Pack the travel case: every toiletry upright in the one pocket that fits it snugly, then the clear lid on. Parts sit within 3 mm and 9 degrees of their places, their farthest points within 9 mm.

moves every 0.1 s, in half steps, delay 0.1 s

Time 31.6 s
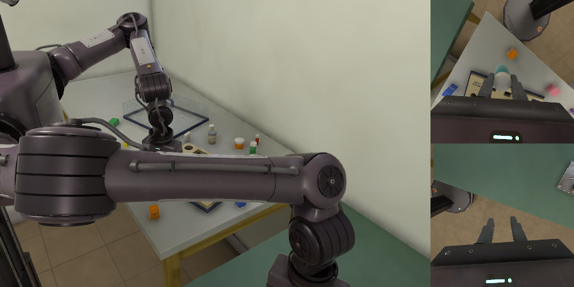C531 R539634329500600501587501451033e466548319 L466651456500600501409499541033e440554519

R494508462498486499500 L507492422498522499500
R494508473500488500500e505520497 L503498440498518499500
R494510485e506520500 L502506463500512500500
R494510494500498500500e508516503 L500510481500506500500
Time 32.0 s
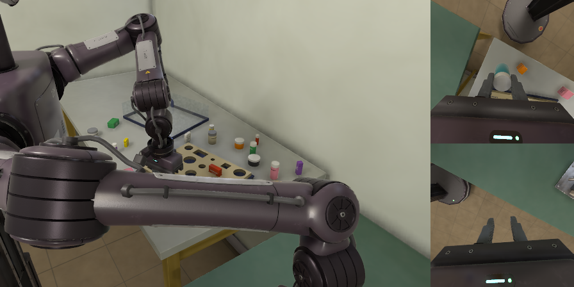C531 R539637319500600500593500462033e465551316 L469649438500600500417500556033e449553504

Re506506506 L498506493
L497502501
hold
R496498501
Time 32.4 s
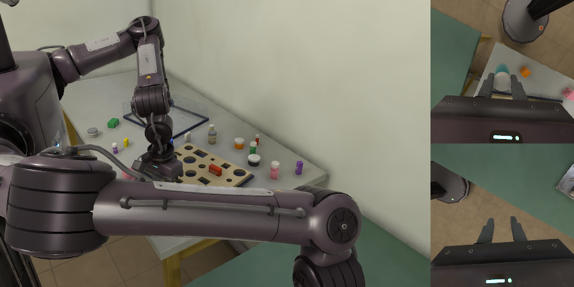C531 R539638318500600501593501463033e465552316 L469651435500600500418500558033e451554501

hold
hold
R496498505 L497498503
L496500505
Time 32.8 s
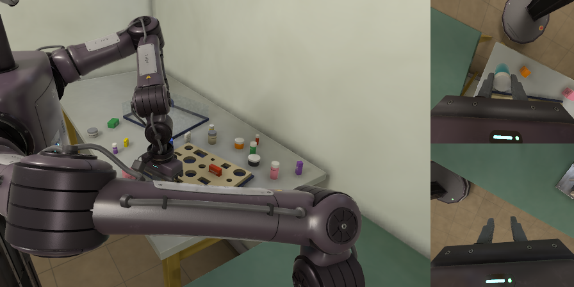C531 R539638318500600501593501463033e465552316 L469651435500600500418500558033e451554501

R494496506
R494496504
hold
hold
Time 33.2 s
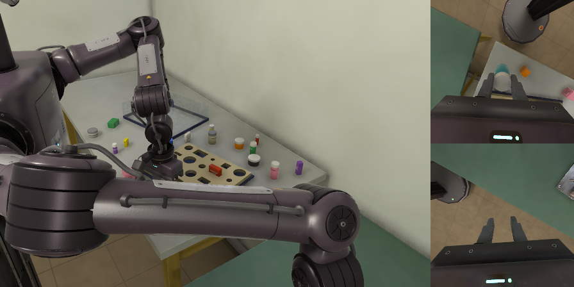C531 R539638319500600501593501463033e465552316 L469651435500600500418500558033e451554501

B502502503
B508508510
B514515517
B514515517
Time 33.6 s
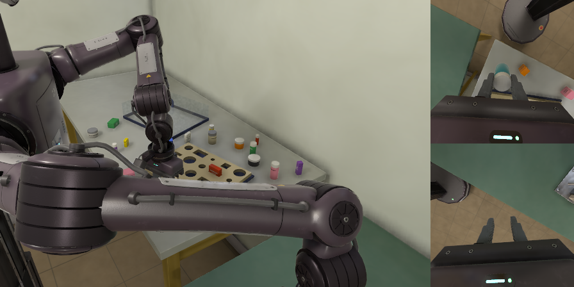C531 R541638323500600501594501465033e467552318 L470651438500600501417499556033e451554504

hold
B501502503
R486498478501500498500 B500500501
R484498478 B501500501
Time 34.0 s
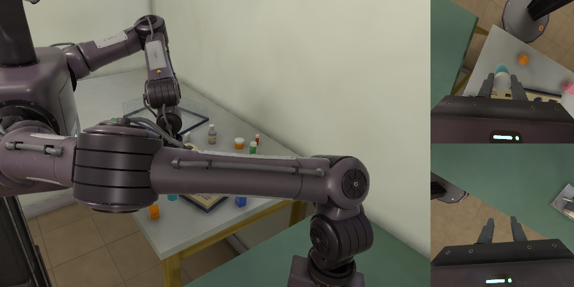C531 R548638335499600499595501468033e473552326 L473652448499600499416500554033e451554511

B501501502
B502503503
B504504505
B505505506
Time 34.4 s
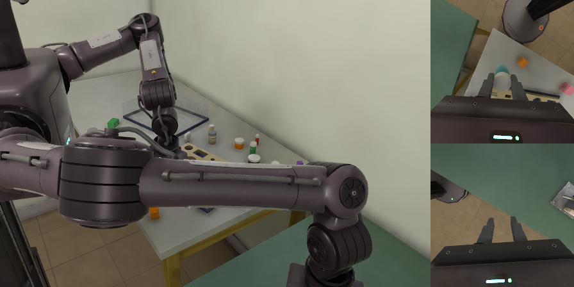C531 R547638334500600500595500468033e474552327 L472651446500600501416499554033e451554512

B505505506
B505505506
B505506506
B506506507
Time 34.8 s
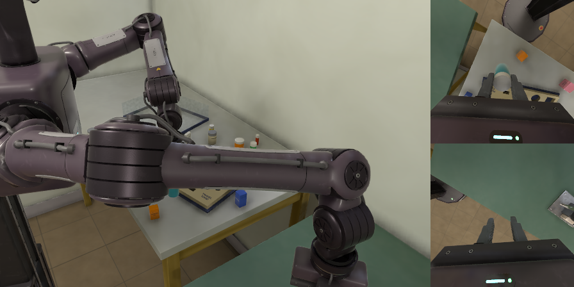C531 R551638341500600500596500470033e477552332 L473651452500600500414500552033e450554516

B506506508
B507507509
B507507509
B507507509
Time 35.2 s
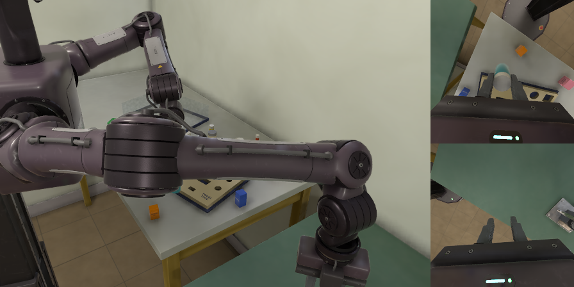C531 R555638349500600500596500473033e481552338 L474651458500600500413500550033e450554521

B507508509
B507508509
B507507509
B507507509
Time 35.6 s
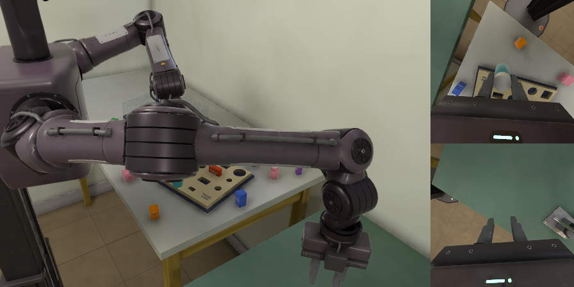C531 R559638357500600500597500476033e486552344 L475651464500600500412500547033e449554527

B507508509
B507508509
B507507509
B507507509
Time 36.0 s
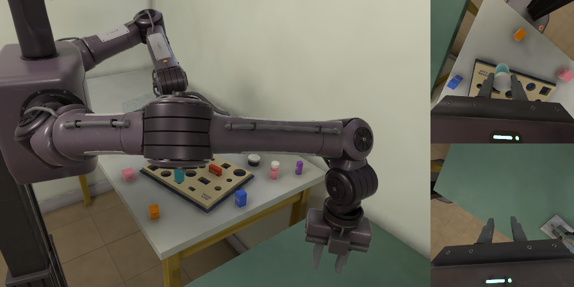C531 R563638367500600500598500478033e490552351 L476651471500600500410500545033e448554533

B506506508
B506506507
B506506507
L496498501 B505506507
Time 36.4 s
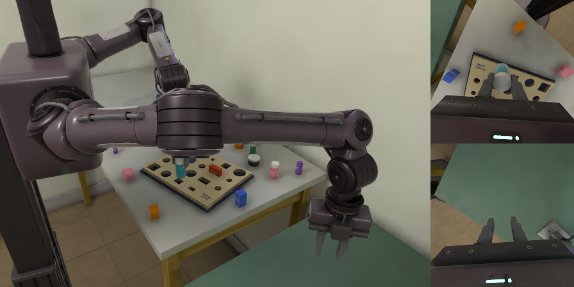C531 R566638374500600500598500481033e494552357 L477651477500600500409500542033e448554538

B504505506
B504504505
B504504505
B503503504
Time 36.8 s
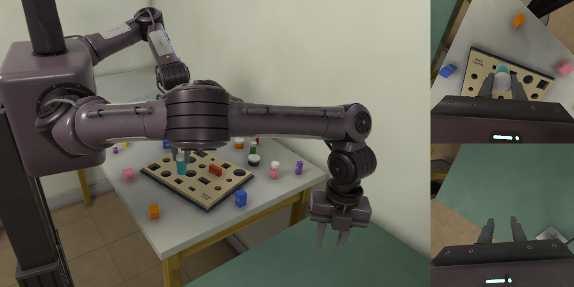C531 R568638381500600500598500483033e496552362 L477651481500600500409500541033e447554542

B503502503
B502502503
B501502502
hold
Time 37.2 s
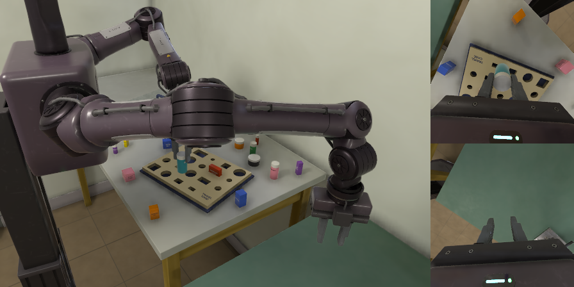C531 R570638384500600500599500484033e498552365 L477651483500600500408500540033e446554544

hold
hold
hold
hold
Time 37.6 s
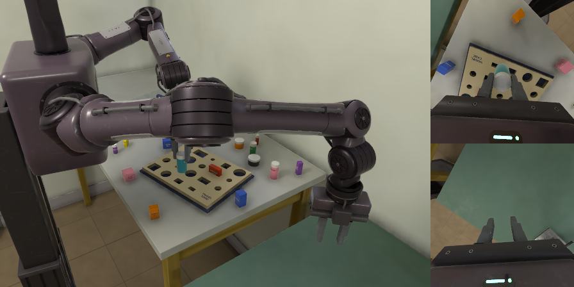C531 R569638384500600500599500484033e498552365 L477651483500600500408500540033e446554544

hold
hold
hold
hold
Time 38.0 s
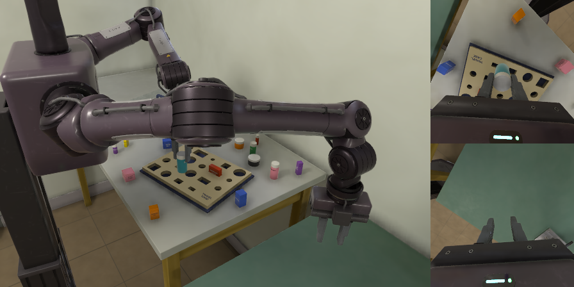C531 R570638384500600500599500484033e498552365 L477651483500600500408500540033e446554544

hold
hold
hold
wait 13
R497498503 L498504493500504500500
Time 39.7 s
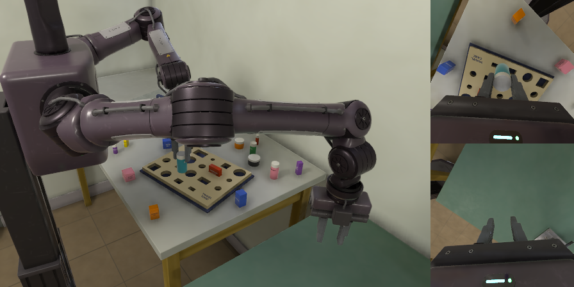C531 R569638384500600500599500484033e498552365 L477651483500600500408500540033e446554544

R498496506 L500510481500510500500
R498496506 L504520463501516498500
R500498506500498500500 L506530449499522497500
L506536439498528499500
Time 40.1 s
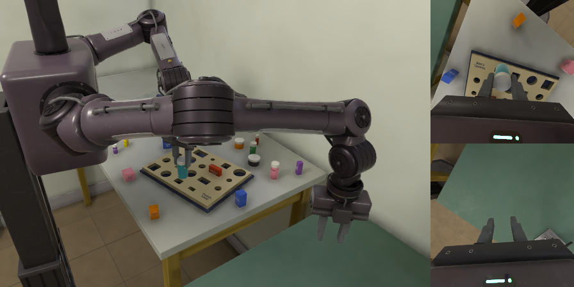C531 R570638385500600500599500484033e498552366 L478655477500600500412500548033e449555540

R497498503 L507540435500530500500
L506540443501526498500
L503536459501520498500
R495496503 L501528477498512499500
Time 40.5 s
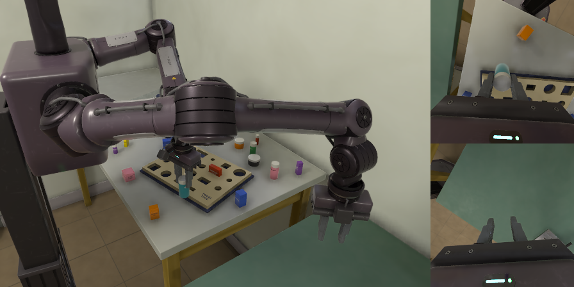C531 R571638385500600500599500484033e499552367 L480664464500600501424500565033e457561527

L499520491498506499500
hold
L496502501
hold
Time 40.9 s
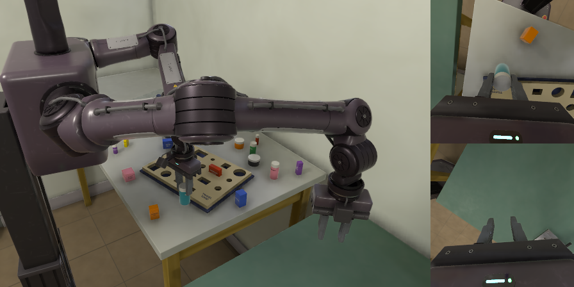C531 R571638386500600500599500484033e499552367 L481668462500600500427500568033e459564524

hold
B500501501
B503509511
B507524528
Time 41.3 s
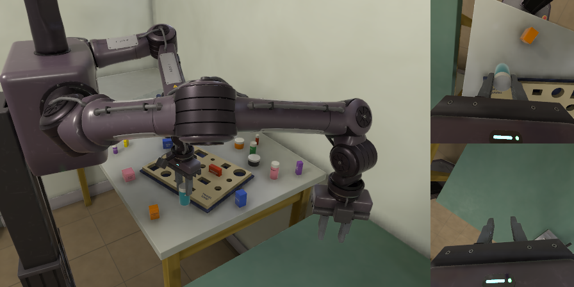C531 R571638386500600500599500485033e499552367 L481668462500600500427500568033e459564524

B511538543
B512545551
B512543551
B510535541
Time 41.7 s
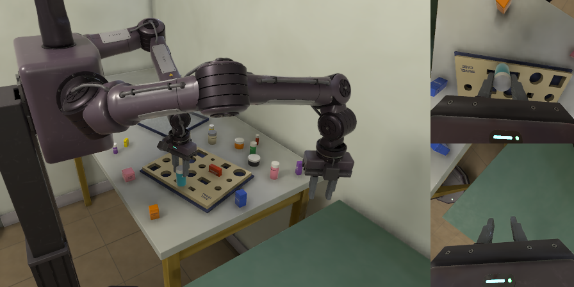C531 R574638429500600500600500498033e504552395 L474668492500600500418500558033e446564547

B506519523
B503506507
R504506463504500499500 B507502505
B517506511
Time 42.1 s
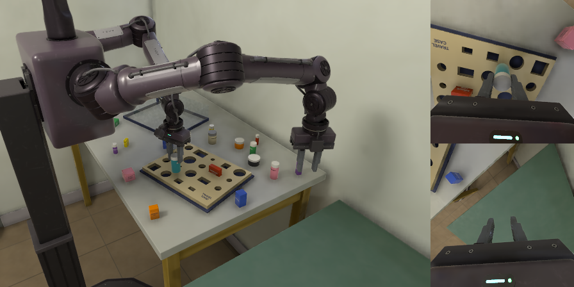C531 R573637448500600500600500505033e506552414 L469667505501600500415501552033e437564560

L503502516 B526512519
B534518526
B539523531
B541524532
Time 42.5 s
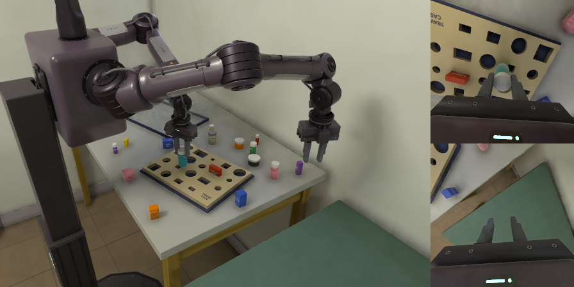C531 R581638471500600500599500511033e515552432 L475668521500600500412500547033e437564574

B539523530
B536520527
B532517524
B525513520
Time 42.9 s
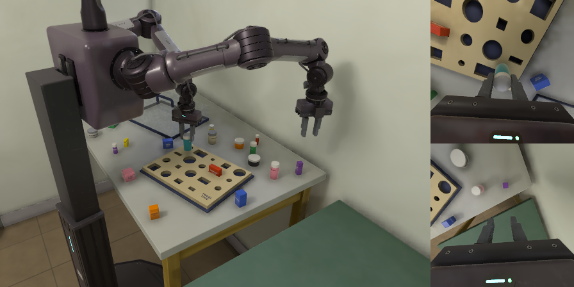C531 R588638507500600500598500520033e526552460 L477668547500600500408500538033e435564595

B518509514
B509505507
hold
hold
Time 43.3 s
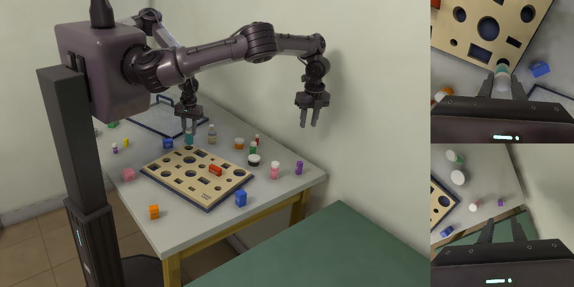C531 R590638522500600500597500524033e531552475 L478668558500600500406500535033e434564606

R495496490
hold
hold
hold
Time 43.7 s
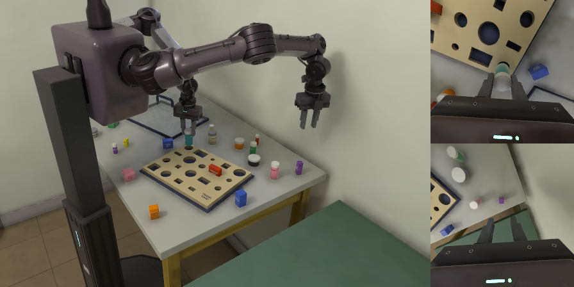C531 R590638519500600501597500524033e530552475 L477667555500600500406500535033e434564605

hold
hold
hold
R495498496
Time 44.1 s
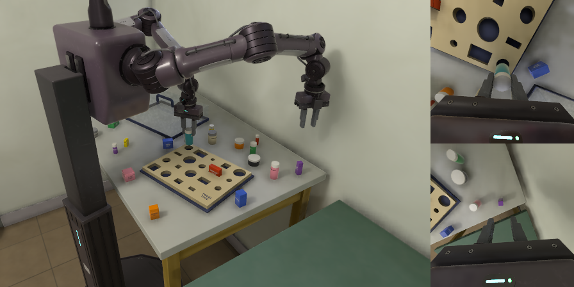C531 R590638521500600500597500524033e530552476 L477668557500600500406500535033e434564606

R496508499 L494502498
R496520501 L494506500
R494538500 L494510498
R494554500e510538508 L495514496
